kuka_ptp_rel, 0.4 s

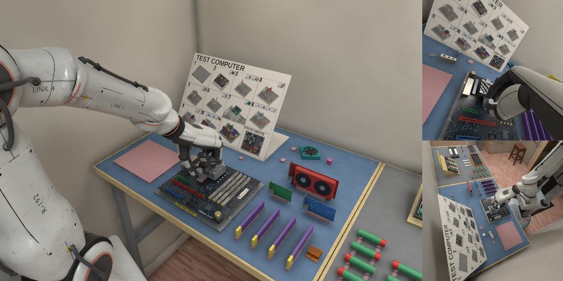R joints -32 -11 138 -53 33 60, 466 191 76, 0 0 -100, 100 -2 0, 15, tips 21 48 177, 34 85 178, 9 85 178, -14 57 94, -30 55 84. Torso joints 406. Base. Camera 65 -424 667, 49 67 -56, 79 -61 -4

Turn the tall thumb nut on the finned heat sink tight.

PTP_REL {A1 -4.30, A2 2.73, A3 -2.44, A4 -7.39, A5 10.97, A6 13.79}
GRIP(0.0)
SET_thumb({thumb_x 0.8, thumb_y 8.7, thumb_z -3.4})
SET_index({index_x -0.7, index_y -3.5, index_z -1.6})
SET_middle({middle_x -0.9, middle_y -3.6, middle_z -2.2})
SET_ring({ring_x 0.0, ring_y -0.1, ring_z -2.0})
SET_little({little_x -0.3, little_y 1.1, little_z -2.0})
